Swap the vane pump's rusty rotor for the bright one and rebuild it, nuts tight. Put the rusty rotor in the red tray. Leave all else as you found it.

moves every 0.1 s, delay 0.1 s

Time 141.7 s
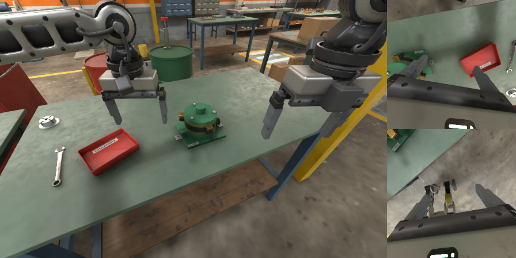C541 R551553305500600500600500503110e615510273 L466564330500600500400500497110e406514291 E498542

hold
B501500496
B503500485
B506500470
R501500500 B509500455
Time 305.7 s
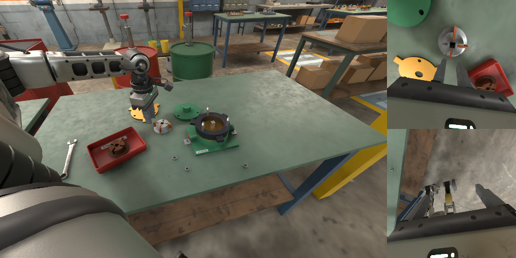C542 R587553260500600500582500443110e619510197 L459594364500600500473500404025e406528318 E534543

L476499479500545500500
L474500477500549500493
L474500476500551501500
L475499476500551501500e481507471
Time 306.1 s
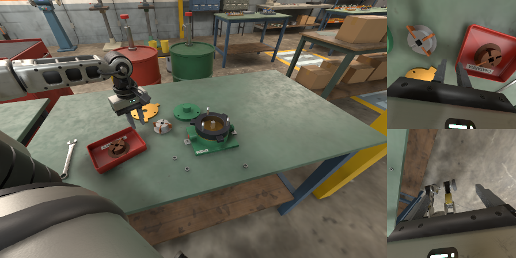C542 R587553260500600500582500443110e619510197 L448593355500600500418501442018e396530308 E534543

L476499478499547500500e484509471
L479500481499542500500e486508474
L486503487500529500500e492503483
L492506493500515501500e496502491
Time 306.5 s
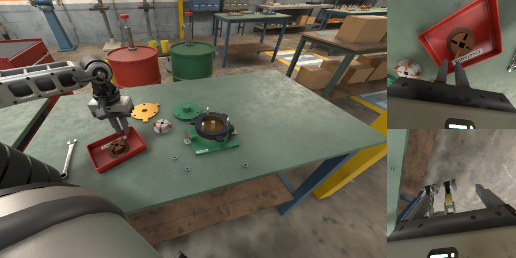C542 R587552260500600500582500443110e619509197 L438593346501600500400501506018e389533295 E534543

L497505498500506501500
hold
hold
hold
L501505500499500500500
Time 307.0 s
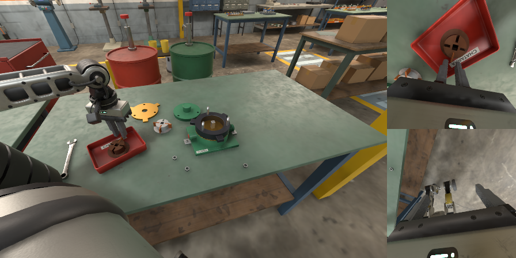C542 R587552260500600500582500443110e619510197 L437595345500600500401500515018e387534293 E534543

L501511500
L500514500
L500513500
L500507500
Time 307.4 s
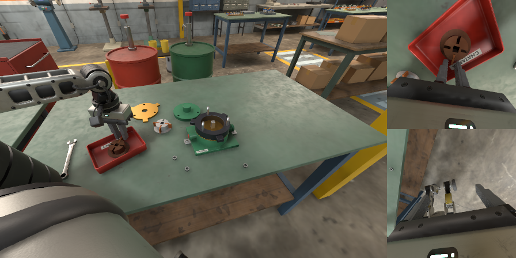C542 R587552260500600500582500443110e619510197 L437599345500600499401500515018e388533294 E534543

hold
hold
L500500500500501500482
hold
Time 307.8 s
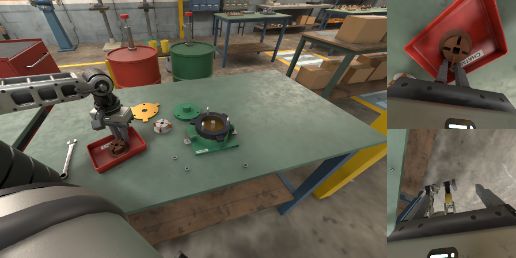C542 R587552260500600500582500443110e619510197 L437600345500600500401500515018e388533294 E534543

hold
hold
L500499500
L501494500
L501487500
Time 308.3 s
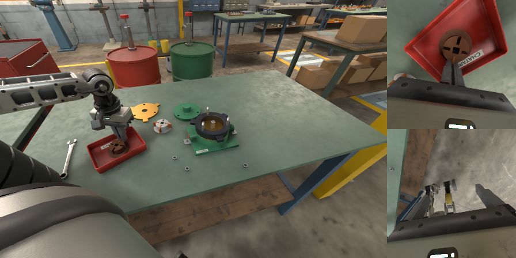C542 R587552260500600500582500443110e619510197 L437600345500600500401500515004e388533294 E534543

L500482500
L501480501
L506485505
L512491511
